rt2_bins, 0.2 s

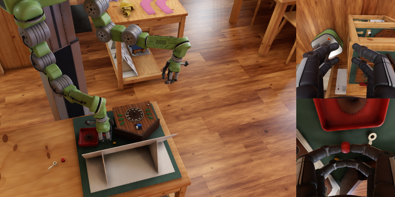R 541 -175 40, 8 7 -99, -69 72 0, 14, tips 18 -14 130, 18 15 130, -18 5 130, -18 -5 130. L 550 310 143, -14 -21 -97, 85 -52 -1, 27, tips 18 21 147, 18 -22 146, -18 -22 146, -18 22 146. Base. Camera 1287 -717 1277, -45 53 -72, 74 68 3

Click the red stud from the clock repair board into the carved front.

0 129 136 162 128 128 126 255 128 128 128 128 128 128 128 128 128 128 128 128 128 128 128 128 128 128 200 128 128 128 128 128 128 128 128 128 128 128 128 128 128 128
